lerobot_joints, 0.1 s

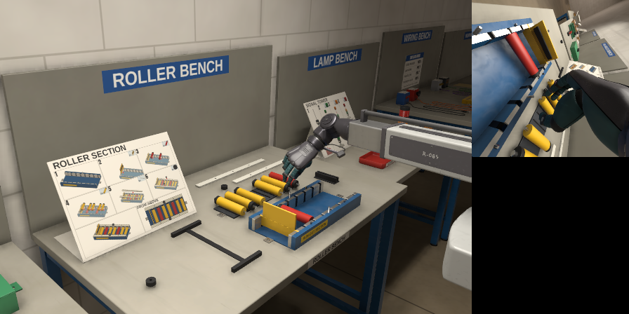R joints 10 86 112 44 -75 -119, 704 14 113, 45 2 -89, -4 100 0, 36, tips 15 22 122, 24 73 123, 6 73 123, -8 32 78, -18 32 70. Torso joints 694. Base. Camera -115 1110 704, 66 -66 -35, -70 -71 1
{"j1.pos": 10.0, "j2.pos": 86.5, "j3.pos": 112.0, "j4.pos": 44.0, "j5.pos": -74.5, "j6.pos": -119.3, "grip.pos": 39, "thumb_x.pos": 14.7, "thumb_y.pos": 21.6, "thumb_z.pos": 121.9, "index_x.pos": 24.0, "index_y.pos": 73.0, "index_z.pos": 123.0, "middle_x.pos": 6.3, "middle_y.pos": 72.7, "middle_z.pos": 123.1, "ring_x.pos": -8.3, "ring_y.pos": 31.7, "ring_z.pos": 78.5, "little_x.pos": -18.1, "little_y.pos": 32.3, "little_z.pos": 70.4, "t1.pos": 693.7, "forward.pos": 0.0, "left.pos": 0.0, "turn_left.pos": 0.0}

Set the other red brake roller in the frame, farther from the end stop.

{"j1.pos": 12.8, "j2.pos": 86.7, "j3.pos": 159.4, "j4.pos": 44.2, "j5.pos": -76.4, "j6.pos": -121.3, "grip.pos": 39, "thumb_x.pos": 14.8, "thumb_y.pos": 21.1, "thumb_z.pos": 122.0, "index_x.pos": 23.9, "index_y.pos": 73.1, "index_z.pos": 123.0, "middle_x.pos": 6.3, "middle_y.pos": 72.7, "middle_z.pos": 123.0, "ring_x.pos": -8.3, "ring_y.pos": 30.8, "ring_z.pos": 77.6, "little_x.pos": -18.0, "little_y.pos": 32.8, "little_z.pos": 70.2, "t1.pos": 693.7, "forward.pos": 0.0, "left.pos": -0.3, "turn_left.pos": 0.0}
